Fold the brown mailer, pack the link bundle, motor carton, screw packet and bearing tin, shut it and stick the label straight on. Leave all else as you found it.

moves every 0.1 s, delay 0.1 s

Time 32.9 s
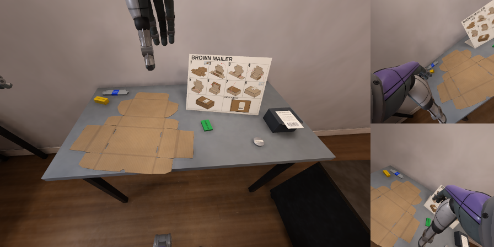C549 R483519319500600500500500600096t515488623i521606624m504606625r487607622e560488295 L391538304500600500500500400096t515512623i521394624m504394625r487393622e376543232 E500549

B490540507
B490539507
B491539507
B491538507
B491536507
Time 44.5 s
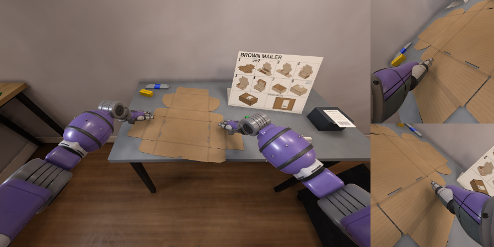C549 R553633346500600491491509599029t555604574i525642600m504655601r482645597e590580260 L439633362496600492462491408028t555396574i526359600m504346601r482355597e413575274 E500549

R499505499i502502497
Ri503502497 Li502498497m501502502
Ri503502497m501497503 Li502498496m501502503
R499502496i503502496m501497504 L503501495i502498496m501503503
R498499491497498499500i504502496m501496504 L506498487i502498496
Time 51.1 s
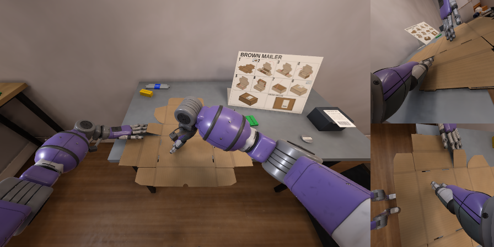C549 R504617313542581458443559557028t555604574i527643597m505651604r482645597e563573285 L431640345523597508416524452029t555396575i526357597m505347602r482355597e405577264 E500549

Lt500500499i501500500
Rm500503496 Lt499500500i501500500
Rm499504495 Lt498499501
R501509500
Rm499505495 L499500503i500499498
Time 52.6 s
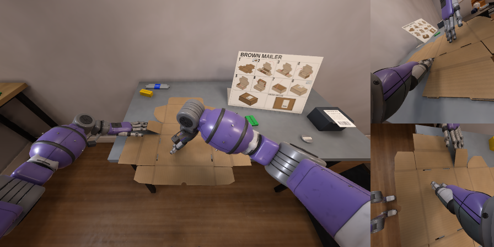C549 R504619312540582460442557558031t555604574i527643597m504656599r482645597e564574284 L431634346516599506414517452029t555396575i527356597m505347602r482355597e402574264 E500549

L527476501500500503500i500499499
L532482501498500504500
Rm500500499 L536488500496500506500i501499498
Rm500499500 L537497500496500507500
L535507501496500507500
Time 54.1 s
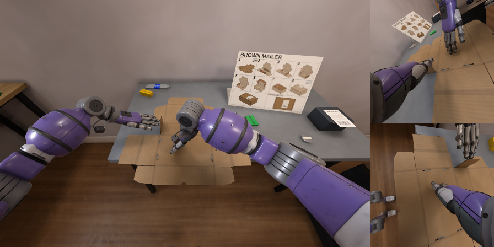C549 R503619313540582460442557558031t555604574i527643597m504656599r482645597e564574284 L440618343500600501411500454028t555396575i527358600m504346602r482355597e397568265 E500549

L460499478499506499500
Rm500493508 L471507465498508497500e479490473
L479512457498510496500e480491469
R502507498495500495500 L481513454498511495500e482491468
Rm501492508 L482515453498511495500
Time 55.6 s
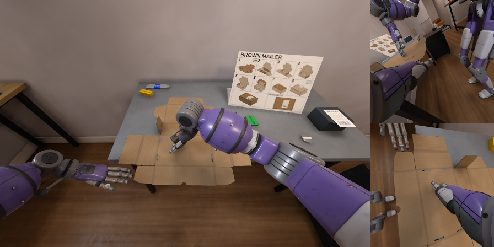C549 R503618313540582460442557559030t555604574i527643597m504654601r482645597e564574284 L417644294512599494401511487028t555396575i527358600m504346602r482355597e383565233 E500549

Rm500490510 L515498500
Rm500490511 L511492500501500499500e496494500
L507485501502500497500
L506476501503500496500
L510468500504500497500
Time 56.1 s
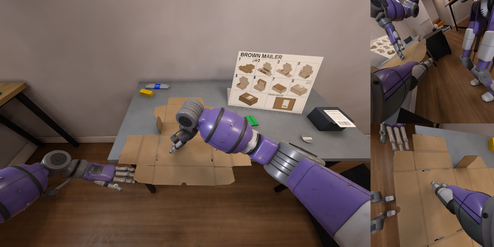C549 R503618313540583461442557559030t555604574i527643597m504654601r482645597e564574284 L424641294513599496402512488028t555396575i527358600m505347602r482355597e382564233 E500549

Rm500489510 L517465500504500498500
L525468501503500500500
Rm500490510 L532474501502500503500
Rm500489511 L538481500500500507500m500498498
L540491500499500508500m500498497
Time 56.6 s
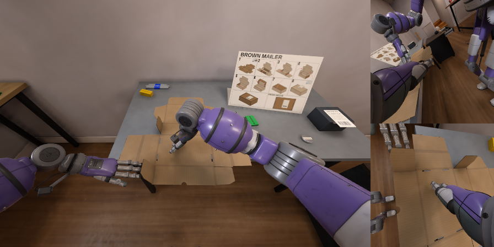C549 R503618313540583461442556559030t555604574i527643597m504654601r482645597e564574284 L434626294513599502402513488027t555396575i527358600m504348604r482355597e377554231 E500549

L540503500499500508500m500498497
L535515500499500506500
Rm500489512 L528526500m500499499
L511518499500498501500
L487492498500496501500
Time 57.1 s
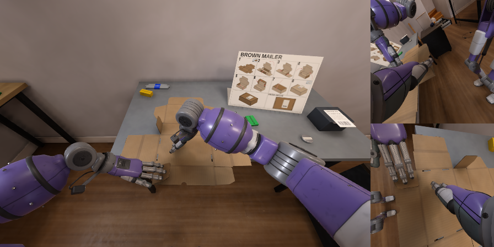C549 R503618313540583461442556559030t555604574i527643597m505654601r482645597e564574284 L453629293501600500401501488028t555396575i527358600m504346601r482355597e384566237 E500549

Rm500490510 L474473497500495500500
L477470495500495500500
L487469494500493500500m500501501
Rm500490510 L498466492500490500500
L504472493499491500500
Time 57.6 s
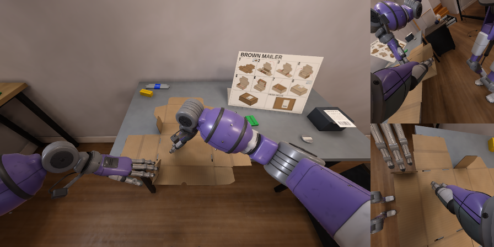C549 R503618313540583461442556559030t555604574i527643597m504654602r482645597e564574285 L445618291500600501402500479028t555396575i527358600m504346601r482355597e376551233 E500549

L504487496
hold
L500501501500500500500
Rm500489510
hold
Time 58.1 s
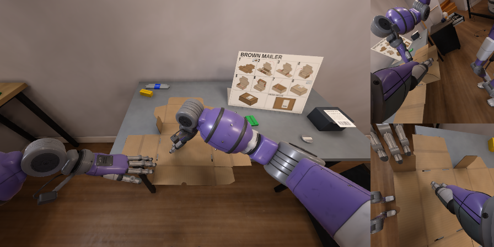C549 R503618313540583461442556559030t555604574i527643597m504654602r482645597e564574284 L446611289500600500404500471028t555396575i527358600m504347602r482355597e374544233 E500549

Rm500488511
hold
L500500500
Rm500488512
Rm500487512
hold
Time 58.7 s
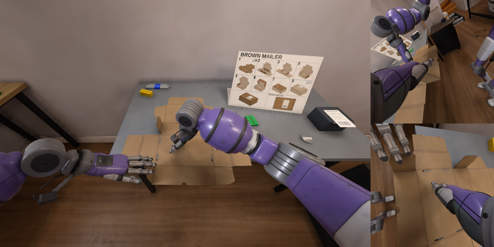C549 R503618313540583461442556559030t555604574i527643597m504654601r482645597e564574284 L446611289500600500404500471028t555396575i527358600m504347602r482355597e374543232 E500549

hold
R504495496m500487513
R505483496m500486513e498488509
R507480500496500497500m500490509e504484511 L500500500
R510485503499500500500m500506494e511486507
R522494506501499503500m500509492
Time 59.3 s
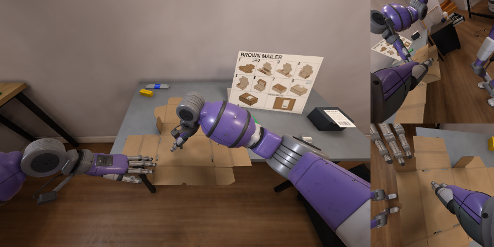C549 R506612312542580458443560557023t555604574i527643597m504640614r482645597e565570287 L446611289500600500404500471028t555396575i527358600m504347602r482355597e374543232 E500549

R533498511504498506500m500510491
R544502514506498508500m500506495
R549504515507498509500m500504496
R552505515507498509500
R553506516507497510500 L503501500500499500500
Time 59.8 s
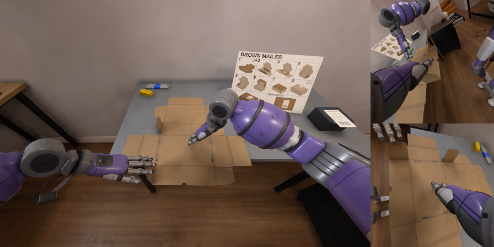C549 R526612319533589468434546560029t556604574i527643597m504653603r482645597e583567280 L446611289500600500404500471028t555396575i527358600m504347602r482355597e374543232 E500549

R551507516507497510500 L521505498499492501500
R551508517508497510500 L540508497499485502500
R550511518508497511500 L550510497499482502500
R549515520509496513500 L551512497499481503500
R545519521509495514500 L546516494498481504500
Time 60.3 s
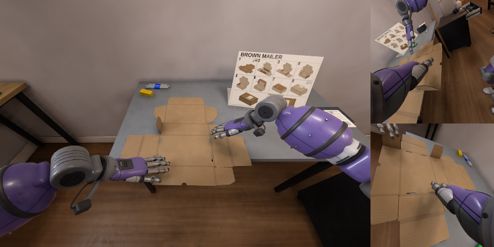C549 R552617329516597482424523560029t556604574i527643597m504653602r482645597e603563264 L462615287498600498413497451028t555396575i527358600m504347602r482355597e380561233 E500549

R541521522510495514500 L539521492497482506500
R538522522510494514500 L529525492496487506500
R534524522509494514500 L520526494497491504500
R526524518508495512500 L510524496
R516524512507496509500 L503521498500499501500
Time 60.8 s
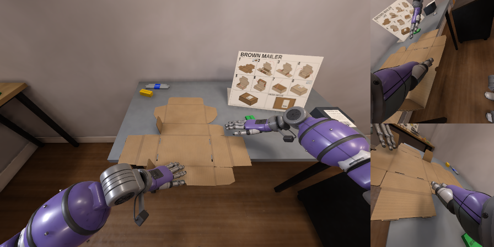C549 R571628341490599499416492554029t555604574i527643597m504653602r482645597e603566259 L478627283491599491428487432028t555396575i527358600m504347602r482355597e402586233 E500549

R506525506505498507500 L500518500
R497527503504500505500 L500516500500500500500
R487519502503500503500 L500511499m500501502
R479508502502500502500
R477503502501500502500t499500500
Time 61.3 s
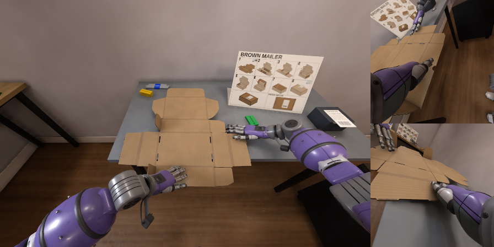C549 R570639344478597507417478550029t556604574i527643597m504653602r482645597e594573264 L479634283491599491429487431029t555396575i527358600m504345600r482355597e404588230 E500549

R480503501501500502500 L499500501m501503503
R488502500i500501500 L500488502m501503503
Rt501500501 L502475505497500503500m501503504
Rt500500501 L506472515494500506500m500501502
R501499501t501500500i501500500 L510476525491500509500m499500500
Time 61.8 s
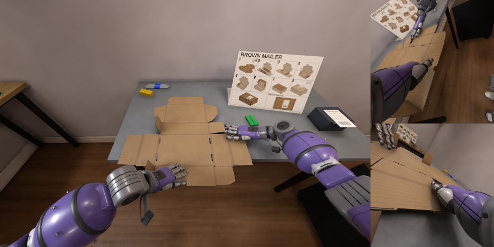C549 R563640344476597508417476550030t555604574i526644597m504653602r482645597e593575263 L479629284489599490429486431028t555396575i527358600m505347603r482355597e404588233 E500549

Ri501499501 L513479534488500512500m500499499
L516479539486500514500
L517479541486500514500e545486570
Rt499500500i500501498 L517480539487500513500m500500499e535471569
L513484535489500512500e527467557
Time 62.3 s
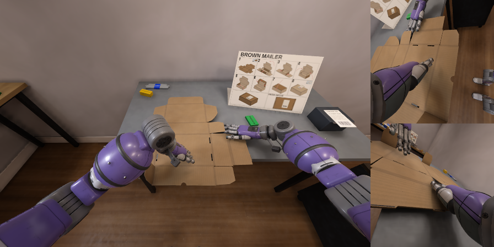C549 R563640345477597508417476550029t556604574i527642598m504653602r482645597e593575263 L486616303467589468436454438028t555396575i527358600m505346602r482355597e425589264 E500549

L510489528491500510500m500500499e522471541
L507496518494500506500e514481525
L503503509497500502500e504489512
L501510504499500501500m500500501e498493506
L500514502e495494503
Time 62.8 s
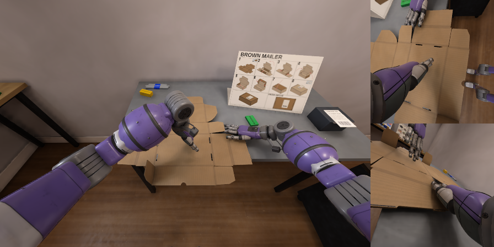C549 R563640345476597508417476550029t555604574i527643597m504653602r482645597e592575263 L489613313456579457443438446028t555396575i527358600m505347601r482355597e435576283 E500549

L500518501e496499500
Ri499500500 L500517500m500500499
L500513499m499501500
Lm499499498
Lm499500500
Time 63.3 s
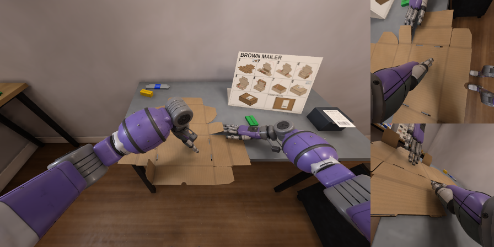C549 R563640345477597508417476550029t555604574i526643597m504653602r482645597e593575264 L490618314458582461441442443027t555396575i527358600m504348603r482355597e433575284 E500549

Ri501501500
hold
Ri501501499
R501500502i501502498
R501500503i501502497
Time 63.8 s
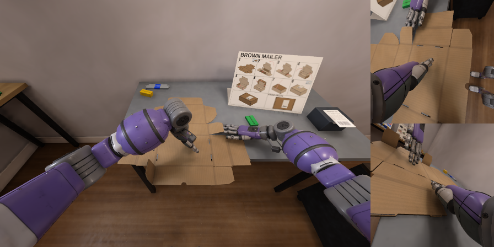C549 R563640345476597508417476550029t555604574i526643598m504653602r482645597e593575263 L490619314459583461441444442027t555396575i527358600m505349604r482355597e432576283 E500549

Ri500501498 Lm499498499
Ri500501498
Ri500499500 Lm499496496
Lm499497496
Ri500500501 Lm499497496
R499493501499500497500i500499501 Lm499496496
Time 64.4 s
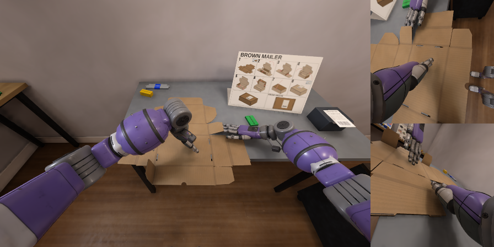C549 R563640345476597508417476550029t555604574i527642597m504653602r482645597e592575264 L490619314459583461441444442027t555396575i527358600m504348604r482355597e431576283 E500549

R497480501498500492500i500501500 Lm499496495
R489470501499500491500 Lm499495494
R479467502500500494500i500502498
R469471502500500496500i501502497
R461478501498499495500i501502497
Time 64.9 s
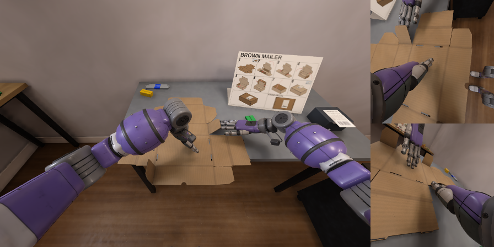C549 R559629345487599507415485551029t555604574i526643599m504653602r482645597e598571262 L490619314459582461441443442028t555396575i527358599m504346602r482355597e431576283 E500549

R459489501496500493500
R458500502495500492500
R464515502496500494500
R470528501497500497500
R489521500499500499500i500502497
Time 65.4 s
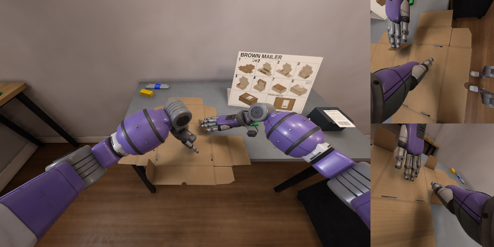C549 R539626345499600501414499551028t555604574i527642599m504653602r482645597e593571269 L490619314459582461441443443028t555396575i527358599m504346601r482355597e432576283 E500549

R512496501m501501499 Lm499498497
R530475501e521483495
R536469500500499500500 Lm499498498
R538475496499498500500m500499501
R541483491499497500500 Lm499498498
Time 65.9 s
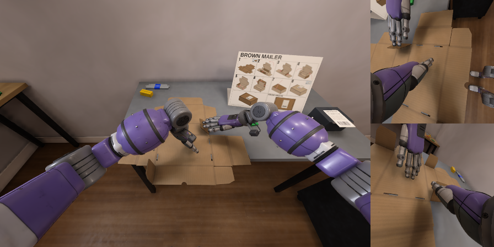C549 R545622345500600501414500551029t555604574i526641600m505654601r482645597e596568268 L490619314459582461441443443028t555396575i527358599m504346601r482355597e432576283 E500549

R543490488499496500500 Lm499497496
R543495486499496500500 Lm499498498
R539500478499494501500 Lm499498497
R528507465499491503500 Li500497497
R521512457498490504500 Lm499497496
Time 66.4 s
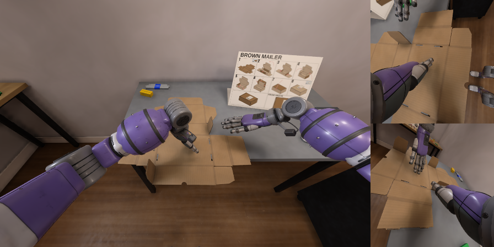C549 R566617337500600500410500544028t555604574i526641600m505653602r482645597e607561258 L490619314459582461441443443029t555396575i527358599m504346601r482355597e432576283 E500549

R519514453498490505500 Lm499499498
R517515454498490505500 Li500499498
R517517453498489504500e514485474 Li500500499m499500499
R515520455498490504500 Li500501500
R512524456498492503500 Li500501501
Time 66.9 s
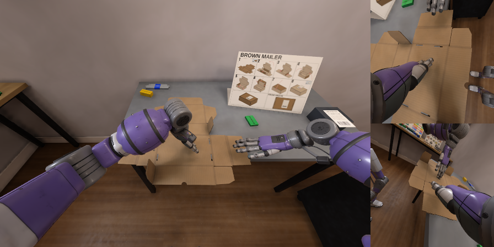C549 R576624312492600497404493526028t555604574i526641600m505653602r482645597e616555242 L490619314459582461441443443030t555396575i527356596m504346600r482355597e432576283 E500549

R506528462498493502500 Lm499500500
R501532469499495502500 Lm499502502
R497534479499497501500 Lm499502503
R493533490
R487525498500499500500 Lm499502503
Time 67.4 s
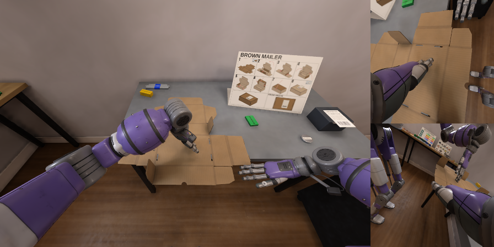C549 R578638293488599495402489515028t555604574i526641600m505653602r482645597e617555234 L490619314459582461441443443029t555396575i527357597m504346600r482355597e432576283 E500549

R483513501 Lm499501501
R482504502
R485498502 Lm499501502
R489492501501500501500 Lm499500501
R494485501501500503500 Lm500501502
